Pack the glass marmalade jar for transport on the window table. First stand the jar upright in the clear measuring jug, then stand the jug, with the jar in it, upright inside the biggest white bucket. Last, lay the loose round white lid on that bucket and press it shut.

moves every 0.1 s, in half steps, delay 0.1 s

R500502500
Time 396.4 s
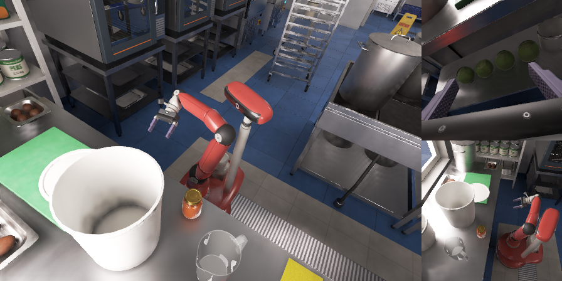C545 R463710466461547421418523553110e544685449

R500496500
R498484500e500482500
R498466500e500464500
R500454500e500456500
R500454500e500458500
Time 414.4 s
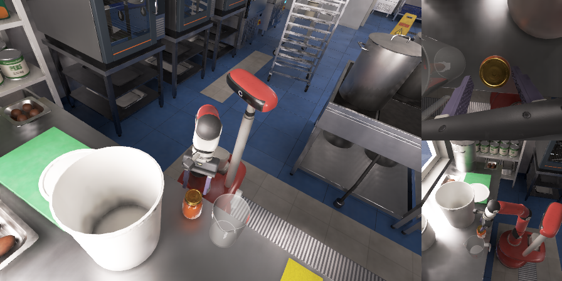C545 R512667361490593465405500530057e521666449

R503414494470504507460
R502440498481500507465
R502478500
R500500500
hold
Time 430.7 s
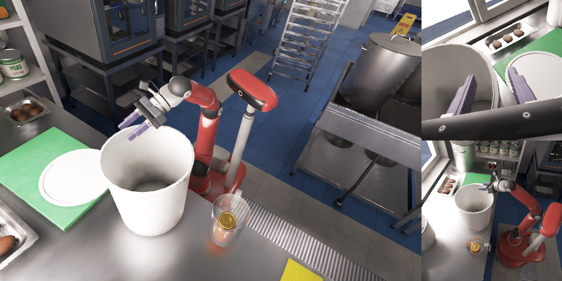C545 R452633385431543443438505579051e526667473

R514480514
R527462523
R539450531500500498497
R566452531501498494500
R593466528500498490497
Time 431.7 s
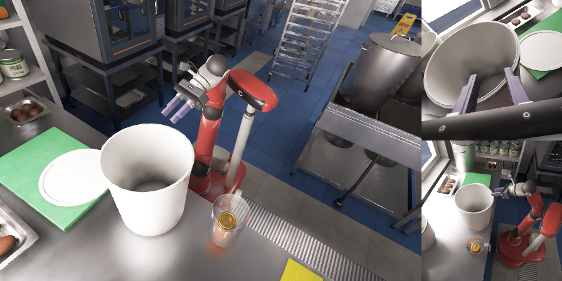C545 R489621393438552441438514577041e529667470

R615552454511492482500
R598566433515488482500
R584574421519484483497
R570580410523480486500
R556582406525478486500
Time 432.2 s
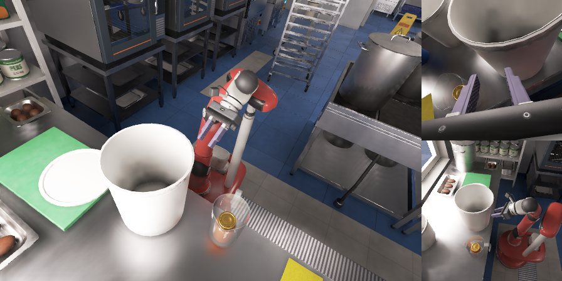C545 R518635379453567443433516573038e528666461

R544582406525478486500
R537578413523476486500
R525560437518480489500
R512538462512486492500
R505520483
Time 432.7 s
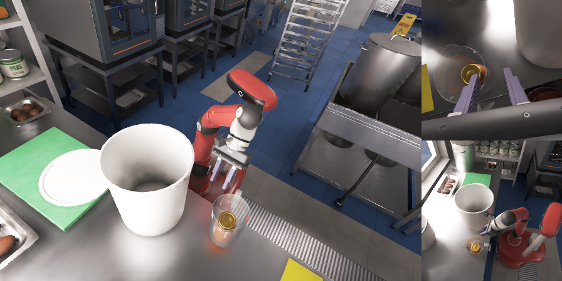C545 R530654356472583451422510561038e523667443

hold
hold
R498500502
R498502500
R496508497502500500500
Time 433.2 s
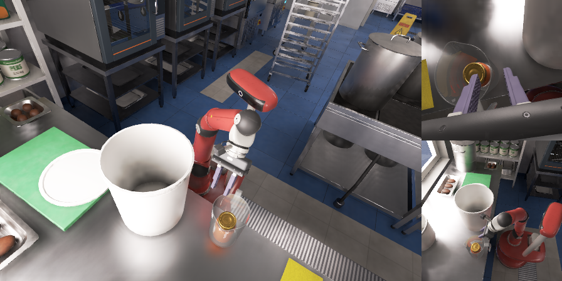C545 R531657354475584452420510559038e522667441

R495518493504498501500
R492532485506498501500
R489542478506498501500
R489544478504498501500
R490536484502498500500
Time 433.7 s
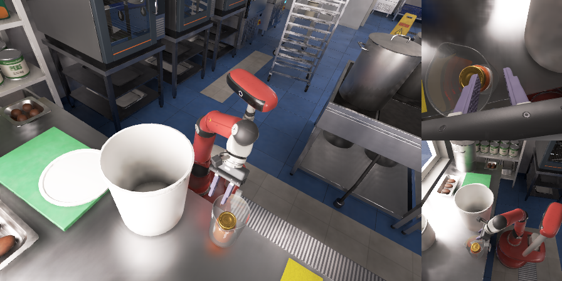C545 R529664349475586456419507559038e521667440

R495524491
R495514495
R498506500500500500500
hold
R500502502
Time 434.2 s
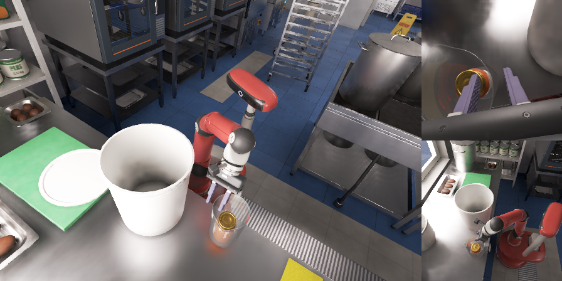C545 R528668347475586456419506558038e521667442

R498502502500500500463
hold
hold
hold
hold
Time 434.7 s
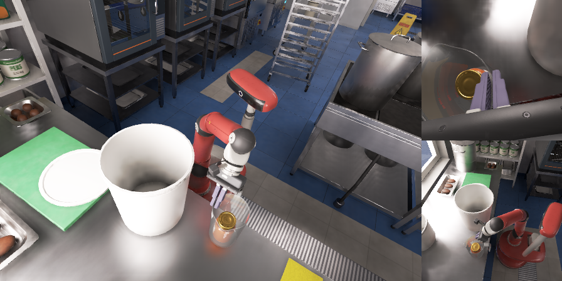C545 R528669347475586456419506558006e521667442

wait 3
R498496502
R498488502
R499474504
R501460506494502497500
R498446510485508495500
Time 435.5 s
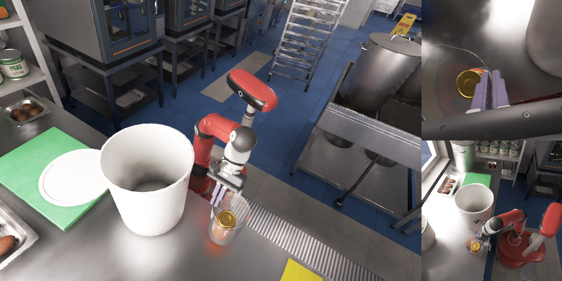C545 R528665347474587457419505558005e521668439

R496440513475512494500
R495438519469514491500
R492436523467516489500
R488434524467516489500
R486430524465514488500
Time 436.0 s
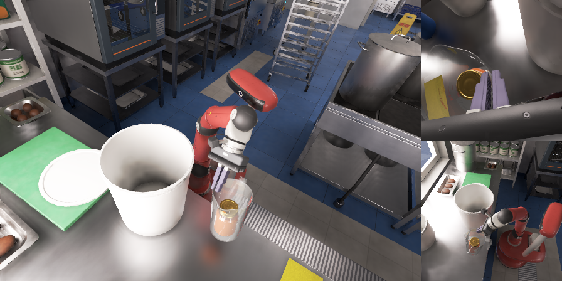C545 R526649351473576441427524564005e522667443

R483428528463512488500
R479424531463512488500
R474422532464510486500
R470420534464508486500
R464418537460506487500
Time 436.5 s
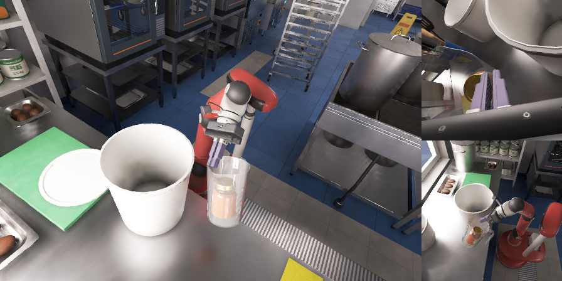C545 R521630358473558423438551560006e525666453

R457418541461504490500
R452422545465504492500
R446424544466502494500
R440428543472500499500
R434432546476500508500
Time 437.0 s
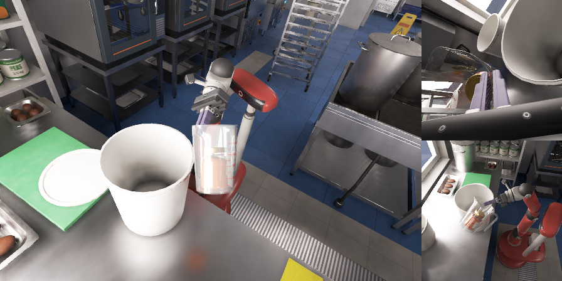C545 R509609370475535410443570543006e527666463

R428442545483500517500
R427448547488500526500
R430460541495500532500
R436470534499502532500
R443478523503502533500
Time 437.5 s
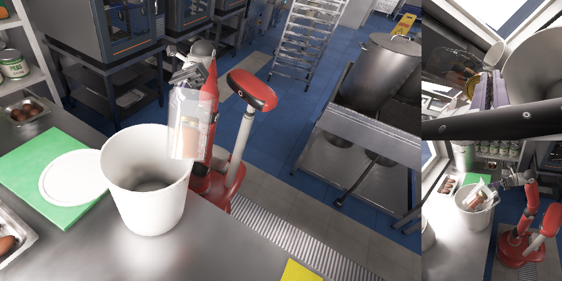C545 R490596382470523407428558538006e522666460

R452484518503502529500
R466490511503500521500
R481492507500500514500
R491494503
hold
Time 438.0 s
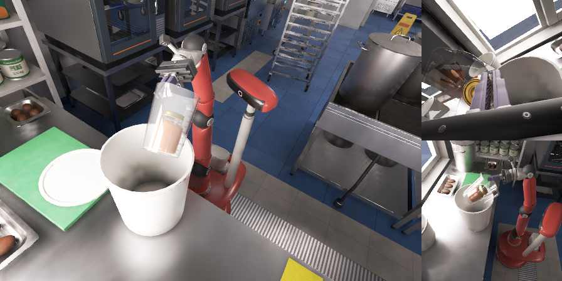C545 R481594385464521409417538542006e516666454

hold
R498496502
R498496502494500499500
hold
hold
hold
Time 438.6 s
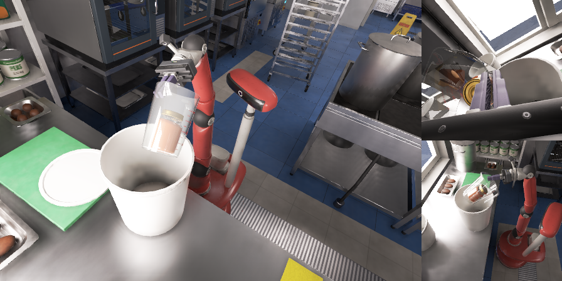C545 R481593385464521409417538541006e517666455

R500496502494500499500
R502494500492498499500
R510492500488494496500
R508502491493494495500
R495522481503498496500
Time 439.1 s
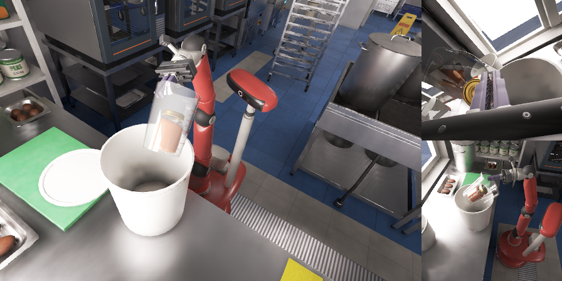C545 R482593385466519408417540539006e518666458

R479542468512502498500
R469554465519506497500
R465560464523506498500
R467562464525508498500
R473564467525508496500
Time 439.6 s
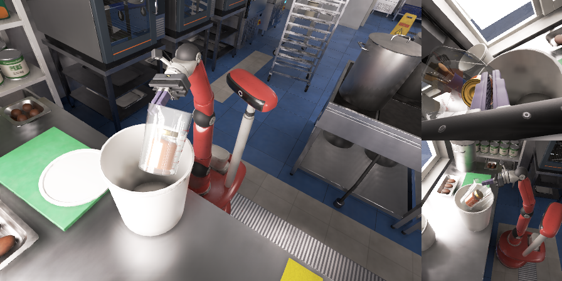C545 R476605377465534413418534547006e517666454

R481564470525506496500
R486564473525504496500
R492566474525502494500
R498566477523500494500
R503564480521500493500
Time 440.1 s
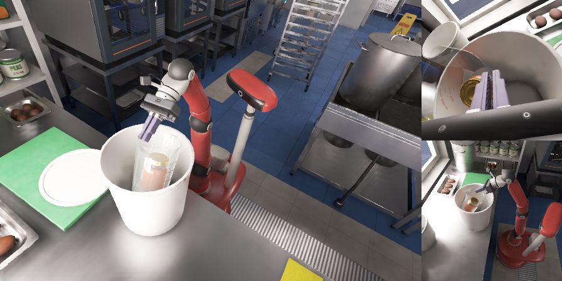C545 R471624368462558428422521559006e514667446

R507562485521500495500
R507562485519498495500
R506560489517498495500
R506558491517500495500
R505558495515500496500
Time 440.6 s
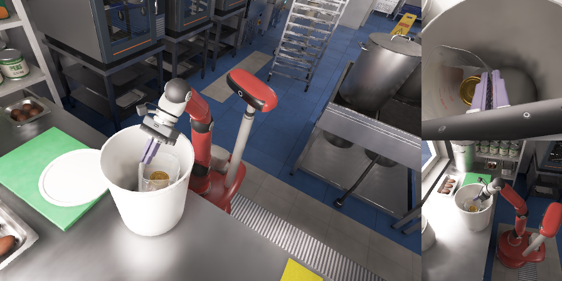C545 R472641363464573442422510562005e516667446

R504556499511498496500
R501550504509498495500
R501544504509498495500
R501536506507500497500
R501530504505500497500
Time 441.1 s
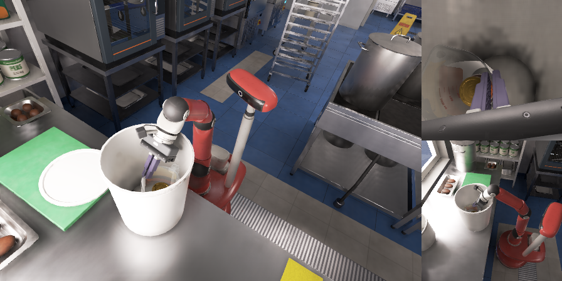C545 R472656362466581452422504562005e518666451

R499524506503500496500
R499520506502500498500
R499514506502500498500
R502510502
R500508502504500499513
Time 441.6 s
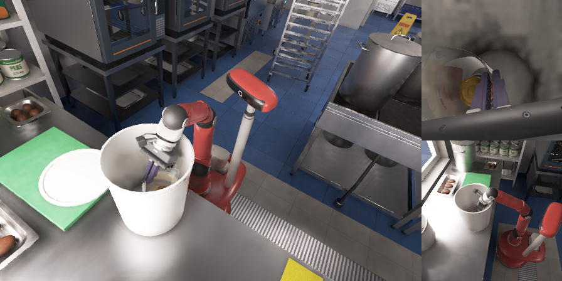C545 R472663362466583456422501562005e519666454

hold
hold
hold
R500504500500500500524
hold
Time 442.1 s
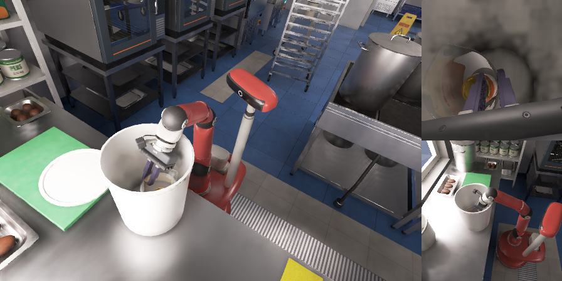C545 R472664363467584457422501562019e519666453

R502502502
hold
hold
hold
R500496500
R500488498498500502500
